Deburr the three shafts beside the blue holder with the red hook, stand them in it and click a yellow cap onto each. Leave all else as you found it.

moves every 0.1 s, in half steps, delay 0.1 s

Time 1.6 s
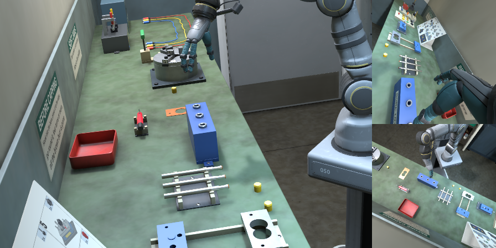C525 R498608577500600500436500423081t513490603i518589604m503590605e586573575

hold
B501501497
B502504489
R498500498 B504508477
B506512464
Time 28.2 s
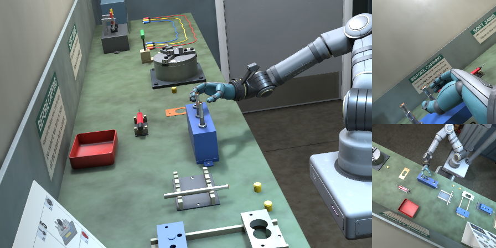C525 R497632577457502410411484542032t513517605i517562605m503562605e611606597

R482430425555446532500
R481440413557444532500
R481454405557442534500
R481466397557442534500
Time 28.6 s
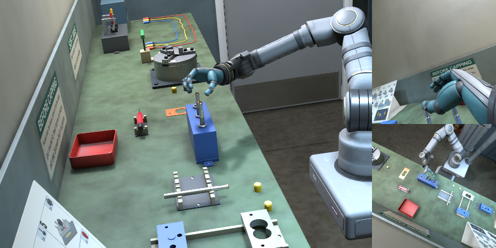C525 R495621565484526405408460504032t513517605i517562605m503562605e601600595

R481476391555442534500
R480484385557444532500
R480490381557444532500
R482494379557444532500
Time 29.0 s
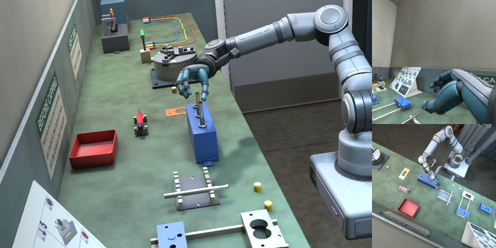C525 R493618547507555417423449460032t513517605i517562605m503562605e587596592

R484504381557444534500
R484514385557444534500
R485532389557442534500
R487552396557442532500
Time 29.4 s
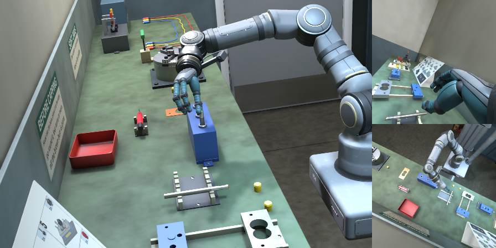C525 R491620528517581444452457424032t513517605i517562605m503562605e573592583

R489576402555444532500
R491600412555444534500
R492614422553448532500
R494616434547454529500
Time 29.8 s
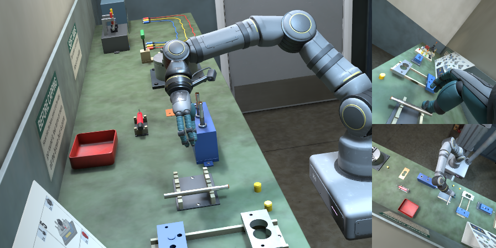C525 R489634513513597477488479403032t513517605i517562605m503562605e560592573

R498604450537464521500
R499586468524478515500
R501562484512488508500
R500534494
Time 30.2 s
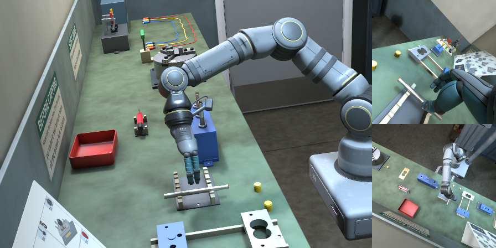C525 R488651506503600499509499400032t513517605i517562605m503562605e552594565

hold
hold
hold
R500512502t500504500i500497500m500498500
R500524502500500498500t500507500i500495500m500495500
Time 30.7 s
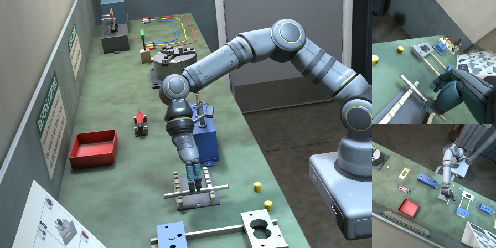C525 R488654505502600500510500400032t513517605i517562605m503562605e551595565

R500532502
R500530502t500505500i500495500m500495500
R500520500t500504500i500495500m500495500
Rt500505500i500495500m500495500
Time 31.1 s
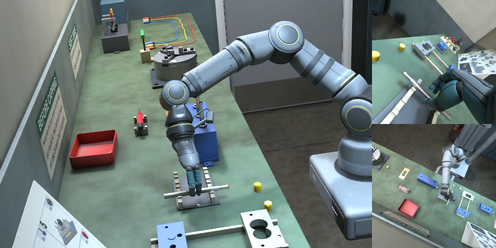C525 R488658506503600500510500401020t513524605i517557605m503557605e550596565

Rt500505500i500495500m500495500
Rt500505500i500495500m500495500
Rt500500499i500495500m500495500
Rt500501500i500498500m500499500
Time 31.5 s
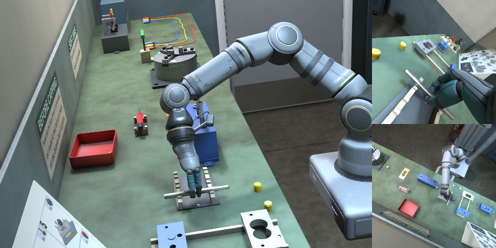C525 R488660506503600500510500400010t513529605i517551606m503551605e550597565

Rt500507498i500498499m500499499
Rt501512497i500496498m500499499
Rt501514495i500494497m500497498
Rt501512496
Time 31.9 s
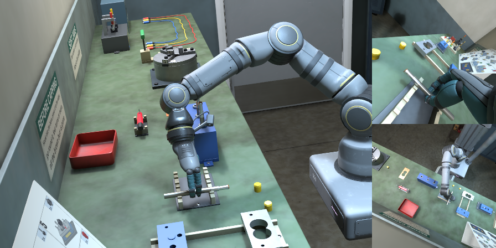C525 R488660506503600500510500400008t513529605i517550605m503550605e550597565

R500486504500502500500i500493497m500496498
R500462508496504498500i500493498
R499436528488514494500
R500420556474528485500
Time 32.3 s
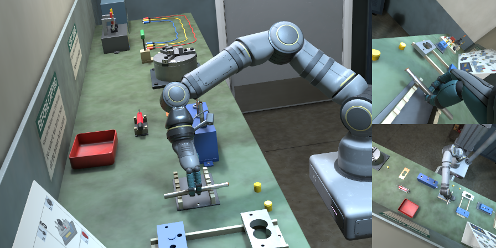C525 R488658506503600500509500400007t513530604i518550605m503550605e551596565

R501412586463542477500
R505408608453552471500
R504408618447556468500
R506408622445558468500e570510574
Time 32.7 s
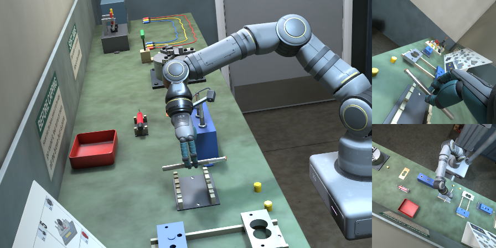C525 R489644517512597481488482402007t513530604i518550605m503550605e558594573

R506410622443558466500e572512566
R506410622443560466500
R508410622443558466500
R508410620445558466500
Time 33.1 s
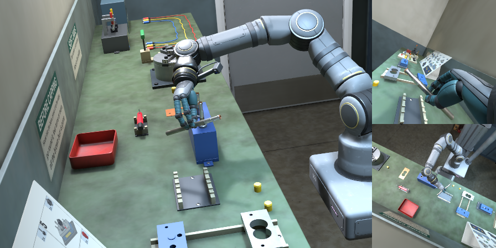C525 R490629536517583447452459422007t513530604i518550605m503550605e570595584

R508412618445558466500
R508416618445560466500
R510428614443560466500
R512444612443560466500
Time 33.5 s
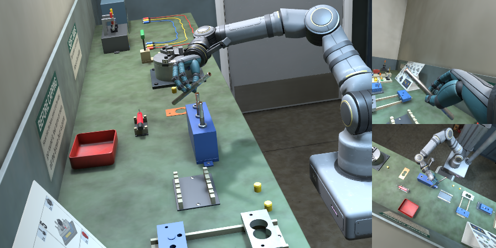C525 R491613555508559419422453458007t513530604i518550605m503550605e582595589

R511468606443558466500
R511494602445558466500
R511522596445558466500
R511546590445560468500
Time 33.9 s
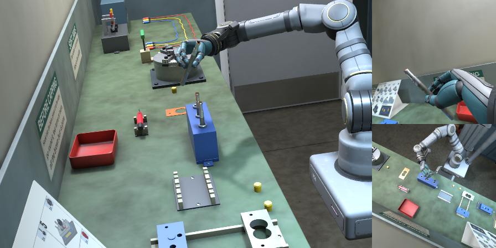C525 R492605573486530406407463502007t513530604i518550605m503550605e594593590

R509558582449556468500
R508560572455550473500
R506558556465540477500
R505554540475528483500
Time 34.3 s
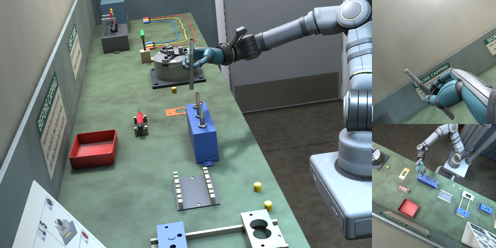C525 R493612587459507409409487540007t513530604i518550605m503550605e604593589

R503544524484518490500
hold
hold
hold
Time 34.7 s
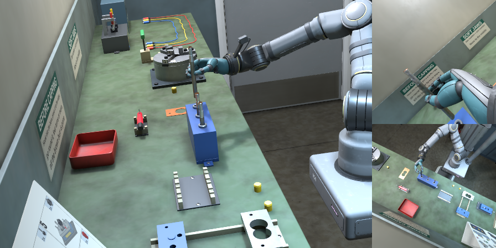C525 R493620593447500415415500553007t513530604i518550605m503550605e607595590

hold
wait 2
R500508498496498504500
R500516496494498506500
R500520496492498508500i499492497m501495498
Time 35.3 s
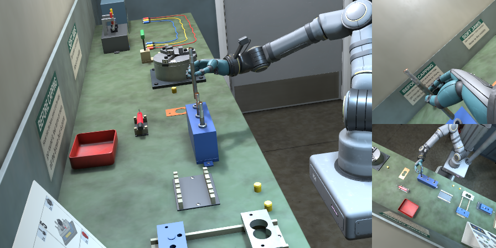C525 R493621593447499415415499553007t513530604i518550605m503550605e607595590

R500520498
R500520498
R500520500
R498518498
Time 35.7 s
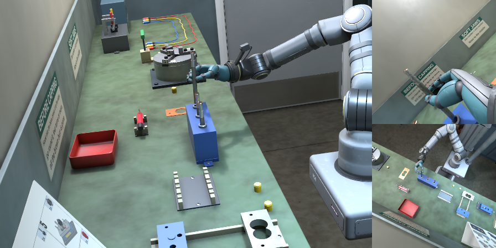C525 R493624593448495415415498552007t513530604i518550605m504550605e607599593

R498516500
hold
hold
hold
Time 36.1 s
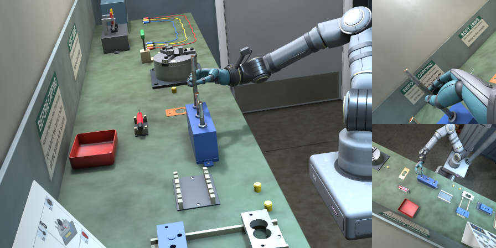C525 R493626593448495415415498552007t513530604i518549605m504550605e607600594

hold
R500514498
R500528498500502500500
R500546498t502511497
R498552500
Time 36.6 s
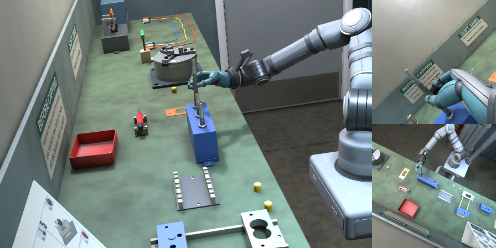C525 R493629593448495415415498552007t513530604i518549605m504550605e607601595

R498552500
R498546500
R500530500
hold
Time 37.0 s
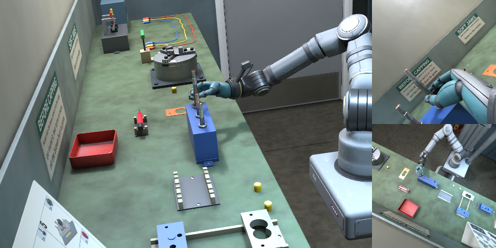C525 R493637593447495415415498553007t513530605i518550605m504550605e606606598

hold
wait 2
Rt501505498i500496499m500498499
Rt500501500i500499500m500499500
Rt500499500i500501500m500501500
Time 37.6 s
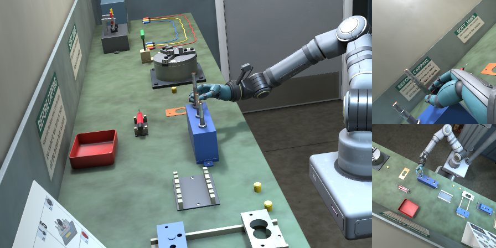C525 R493639593447495415415498553007t514530605i518550605m504550605e606608599

Rt500498500i500501500m500502500
Rt500498500i500502500
Rt500497500i500503500m500503500
Rt500491500i500509500m500508500
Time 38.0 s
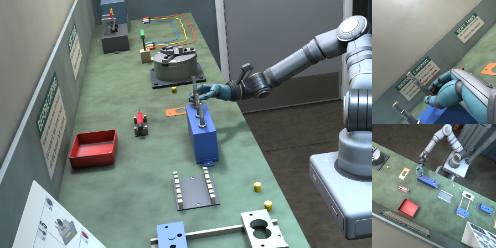C525 R493639593447495415415498553012t513528605i518553606m504553605e606607599

Rt500488500i500511500m500510500
Ri500507500m500507500
hold
hold
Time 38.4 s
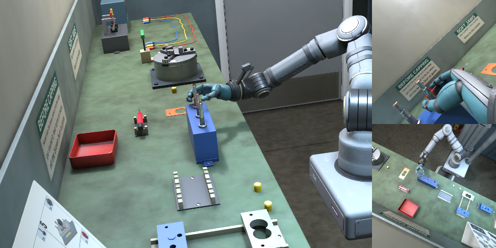C525 R493638593447495415415498553032t513518605i518563606m504562605e606607598

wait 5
R504492506
R513482522
R519462533
R521440535
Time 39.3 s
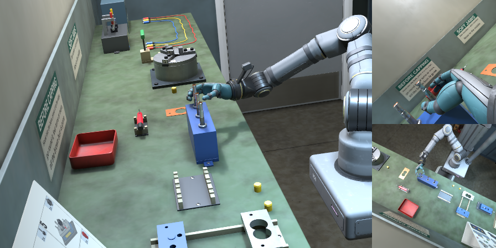C525 R494637594447495415415498553035t513516605i518563606m504563605e607607598

R515420526
R511412520e511458470
R508416514
R506428510
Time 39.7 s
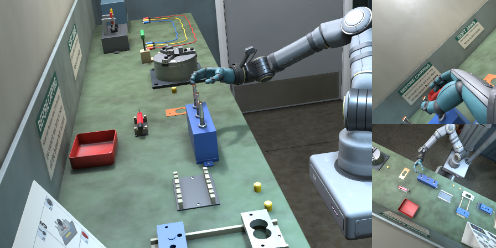C525 R497626599447495415415498553035t513516605i518563606m504563605e608600594

R504448506
R502472504
hold
hold
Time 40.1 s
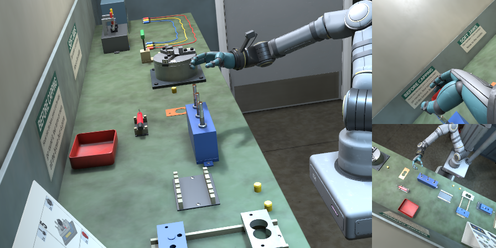C525 R498616601447495415415498553035t513516605i518563606m504563605e609595590

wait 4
R498500498
hold
hold
B501496499
B503485499
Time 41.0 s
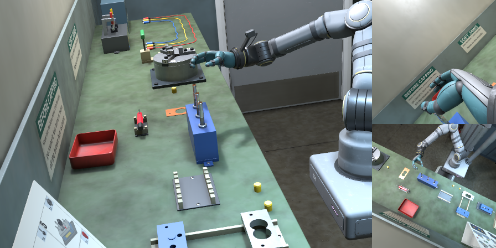C525 R498616600447495415415498553035t513516605i518563606m504563605e609595590

R498502502 B507469500
R496504506498500500500 B510454500
B511447500
B511447499
